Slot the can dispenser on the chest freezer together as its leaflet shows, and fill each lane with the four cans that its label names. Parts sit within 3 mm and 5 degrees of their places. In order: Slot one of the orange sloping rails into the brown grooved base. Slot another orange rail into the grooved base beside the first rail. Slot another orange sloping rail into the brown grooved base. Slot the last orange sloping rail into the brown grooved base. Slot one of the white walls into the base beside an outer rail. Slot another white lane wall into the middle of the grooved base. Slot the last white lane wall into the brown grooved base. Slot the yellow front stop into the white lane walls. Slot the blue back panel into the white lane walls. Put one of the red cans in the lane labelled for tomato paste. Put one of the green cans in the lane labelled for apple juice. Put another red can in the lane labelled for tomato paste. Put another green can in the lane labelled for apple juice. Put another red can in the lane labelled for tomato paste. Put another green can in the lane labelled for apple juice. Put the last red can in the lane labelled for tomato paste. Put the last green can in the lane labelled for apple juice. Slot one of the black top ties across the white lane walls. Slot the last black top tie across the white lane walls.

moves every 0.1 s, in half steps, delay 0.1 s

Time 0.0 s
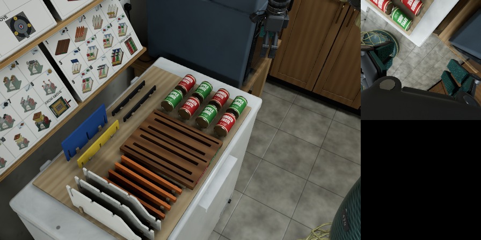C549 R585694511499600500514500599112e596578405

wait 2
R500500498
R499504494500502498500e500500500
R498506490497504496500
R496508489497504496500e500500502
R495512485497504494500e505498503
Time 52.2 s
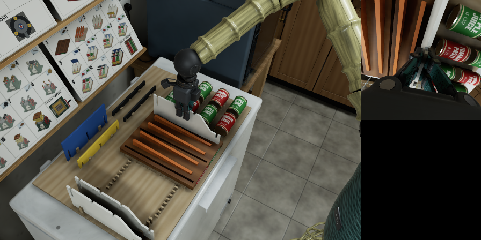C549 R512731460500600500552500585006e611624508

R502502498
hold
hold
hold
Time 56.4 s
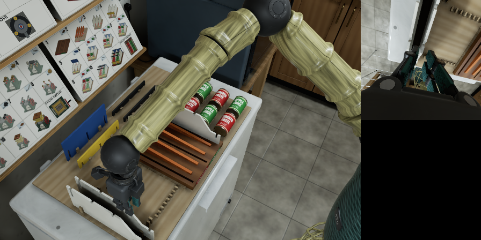C549 R472718364500600500552500585020e555614437

hold
R485508509
R469518518
R451530530e477536508
R442536536e471546510
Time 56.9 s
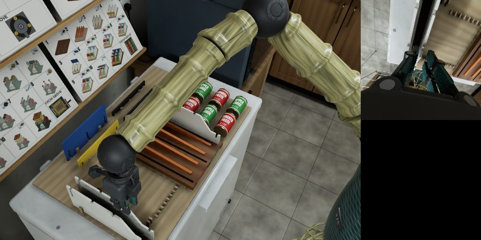C549 R469720365500600500552500585020e554616437

R449542532
R463542521
R480536510
R493530503498500502500
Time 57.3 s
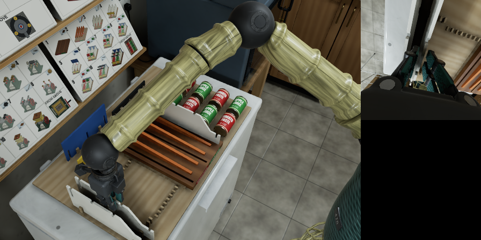C549 R458728372501600500552499585020e548625437

R500520502
R502510502
hold
R500502498
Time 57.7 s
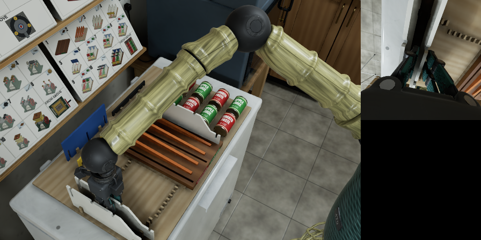C549 R458733373500600500552500585020e547627438

R500500500500500500480
R500500500
hold
hold
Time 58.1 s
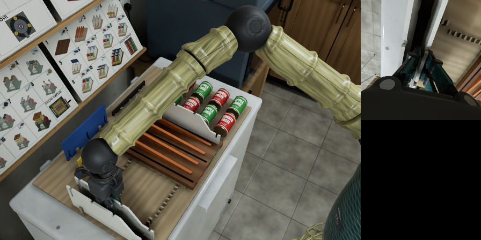C549 R457733373500600500552500585006e547627437

hold
hold
R500480500
R500460500e511486504
R502442500e513480506
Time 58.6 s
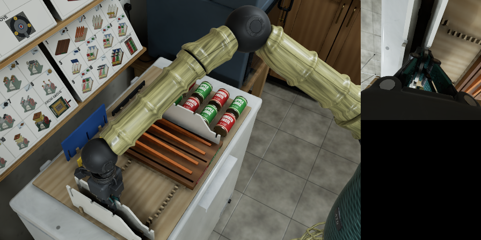C549 R457732373500600500552500585006e547626437

R504440501e515476505
R508444511e520474510
R517456523502500500500e525476522
R530472549e533474545
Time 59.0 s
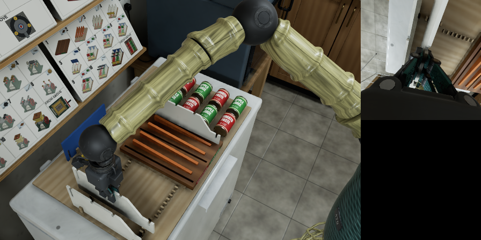C549 R458720374500600500552500585006e551621439

R545486573e543474563
R553496583500500500500e551476574
R553496585500500502500e553478573
R555496585e554480571
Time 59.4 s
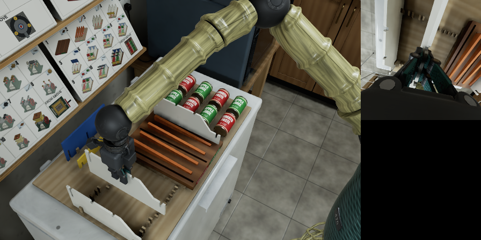C549 R467716388499600500552501585006e560616452

R555496583502500500500e556484569
R553496585e556488569
R553496585502500500500e560490568
R555498585e562492567
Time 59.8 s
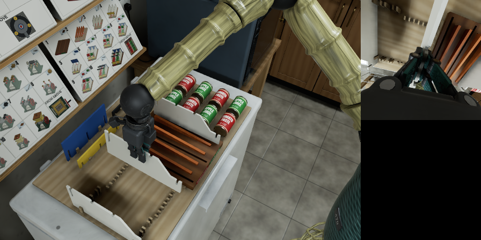C549 R479716406497600501552501585006e572612467

R555496583502500500500e564496565
R553496585e567498562
R553498583502502500500e567502562
R547500576502502502500e562506555
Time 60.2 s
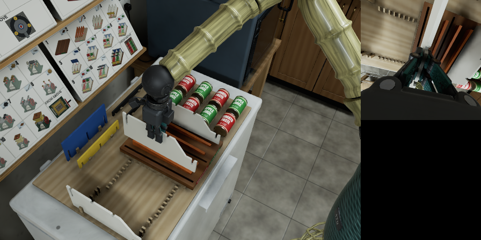C549 R490716425497600501552500586006e587611482

R539508564
R526526542
R515538524
R506538511
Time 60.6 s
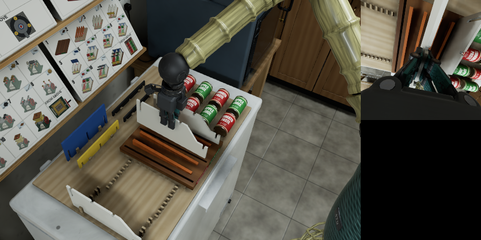C549 R499718439496600502552501585006e597613492

R503526504e493512507
R502512500
hold
hold
